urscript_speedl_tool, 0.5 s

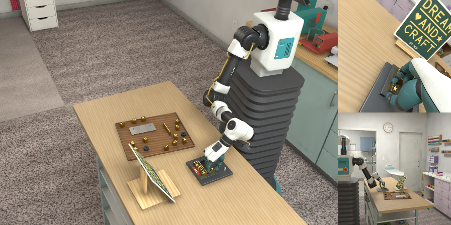R 244 1165 1100, -1 100 -1, -89 -1 -47, 13, tips 15 27 124, 16 64 125, 6 45 63, -11 42 56, -22 42 51. Base. Camera 1204, 3 61 79, 100 -4 0

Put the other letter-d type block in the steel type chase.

speedl(in_tool([0.008, 0.015, -0.075, -0.01, 0.00, -0.20]), a=5)
rq_move(255)
set_thumb([0.002, 0.025, -0.006])
set_index([0.004, -0.027, -0.008])
set_middle([0.000, -0.003, 0.014])
set_ring([0.001, -0.004, 0.012])
set_little([0.002, -0.004, 0.010])
set_base([0.000, 0.000, 0.000])
